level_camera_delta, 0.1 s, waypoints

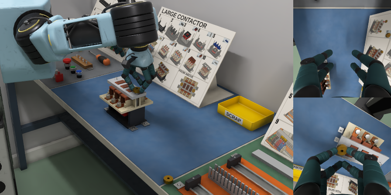R -8 541 1108, 4 100 7, -88 0 47, 17, tips 19 -17 130, 19 16 131, -19 5 127, -19 -5 127. L -63 520 1370, 0 100 0, 81 0 59, 45, tips 19 31 131, 19 -30 131, -19 -30 131, -19 30 131. Base. Camera 681, 1 47 88, 100 -3 0

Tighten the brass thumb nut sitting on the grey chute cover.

R508499491501578499485t500524488i500464478m500475483r500525483 L500500500500500500499t500500500i500500500m500500500r500500500 B501500500
